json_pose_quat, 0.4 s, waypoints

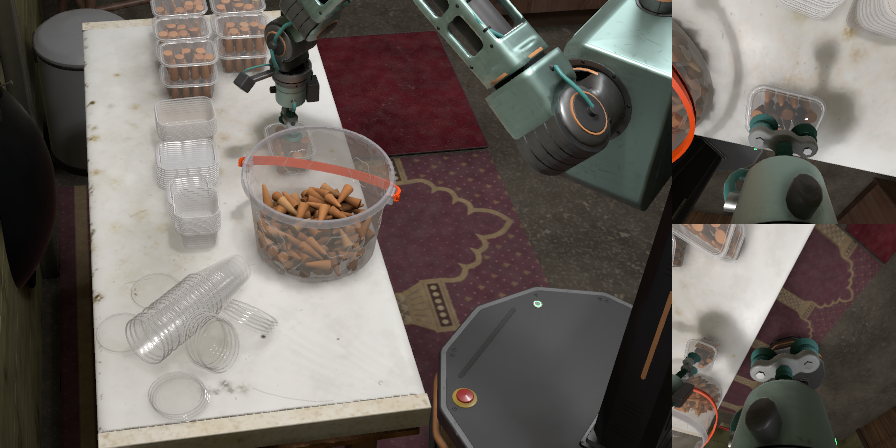R 626 -90 206, 0 0 -100, 0 -100 0, 40. L 573 179 73, 0 -1 -100, 73 -69 1, 40. Camera -331 1445 1265, 39 -63 -67, -82 -56 4
{"right": {"position": [0.626, -0.090, 0.206], "rotation": [0.000, -1.000, 0.001, 0.000], "gripper": 0.040}, "left": {"position": [0.573, 0.179, 0.073], "rotation": [0.006, 0.918, 0.395, -0.002], "gripper": 0.040}}

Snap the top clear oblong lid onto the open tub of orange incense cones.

{"right": {"position": [0.626, -0.091, 0.206]}, "left": {"position": [0.573, 0.179, 0.128]}}
